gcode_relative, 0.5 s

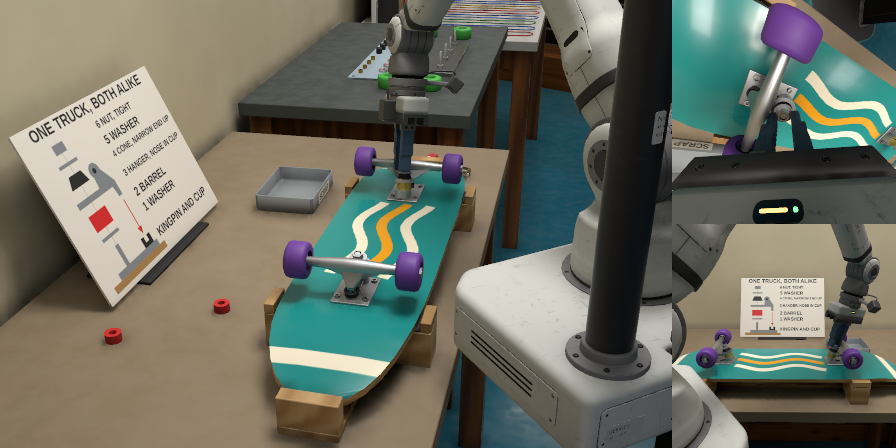R 562 61 955, -19 17 -97, -96 15 22, 18. Base. Camera -651 718 1489, 83 -36 -43, -41 -91 -3

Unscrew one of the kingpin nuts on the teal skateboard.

G91 G1 X0.0 Y0.0 Z0.0 A0.0 B0.0 C0.0 S9.7
